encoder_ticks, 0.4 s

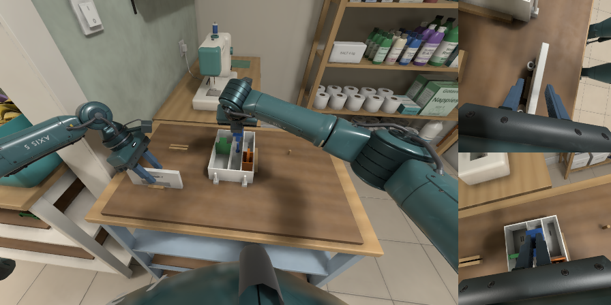R joints 78 3 -79 70 -138 81 66, 621 37 914, 59 -1 -81, 0 -100 1, 7. L joints 54 64 -58 101 -83 78 -60, 444 269 856, 1 -43 -91, -100 0 -1, 40. Torso joints 345. Base. Head 7 43. Camera 111 9 1278, 72 8 -69, 11 -99 0
2933,2079,1151,2841,474,2965,2800,7,2665,2777,1387,3193,1100,2939,1365,40,345,0,0,2048,2123,2541

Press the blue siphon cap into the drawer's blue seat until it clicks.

2925,2079,1147,2836,469,2955,2801,0,2665,2777,1387,3193,1100,2939,1365,40,345,0,0,2048,2123,2541
